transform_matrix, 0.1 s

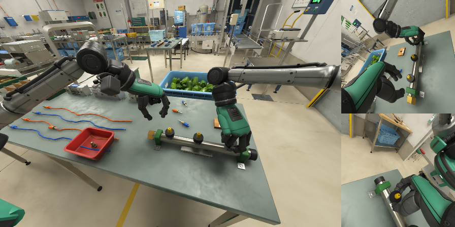R 454 -99 86, 1 -3 -100, -86 -51 1, 29, tips 14 25 124, 24 69 125, 7 69 124, -10 40 62, -21 39 56. L 446 159 171, 0 0 -100, -63 77 0, 28, tips 15 -25 124, 24 -68 125, 6 -68 125, -10 -40 66, -21 -39 60. Base. Head 15 29. Camera 182 24 425, 72 22 -65, 25 -97 -5
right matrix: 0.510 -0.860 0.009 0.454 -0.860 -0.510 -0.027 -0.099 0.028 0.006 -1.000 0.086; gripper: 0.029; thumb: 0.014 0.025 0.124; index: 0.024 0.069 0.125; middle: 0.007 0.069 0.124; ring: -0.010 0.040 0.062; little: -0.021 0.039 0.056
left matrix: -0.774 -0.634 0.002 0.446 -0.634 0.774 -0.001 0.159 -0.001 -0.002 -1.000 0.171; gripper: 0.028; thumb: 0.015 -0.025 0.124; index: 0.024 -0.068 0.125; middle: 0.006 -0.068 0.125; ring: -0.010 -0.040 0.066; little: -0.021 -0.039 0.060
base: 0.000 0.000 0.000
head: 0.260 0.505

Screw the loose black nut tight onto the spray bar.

right matrix: 0.008 -1.000 0.005 0.454 -1.000 -0.008 -0.022 -0.101 0.022 -0.005 -1.000 0.086; gripper: 0.014; thumb: 0.017 0.045 0.118; index: 0.022 0.059 0.122; middle: 0.006 0.061 0.121; ring: -0.010 0.040 0.059; little: -0.020 0.039 0.055
left matrix: -0.774 -0.634 0.002 0.446 -0.634 0.774 0.000 0.158 -0.001 -0.001 -1.000 0.171
head: 0.260 0.503
